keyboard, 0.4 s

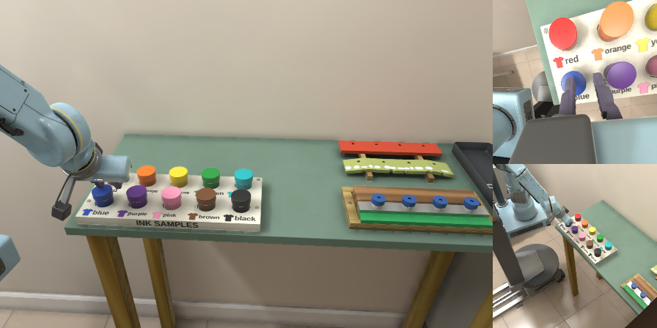R -290 464 616, 3 86 50, 100 0 -6, 25. Base. Camera 535, 0 56 83, 100 0 0

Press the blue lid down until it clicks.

> r62 s6 k3 z39
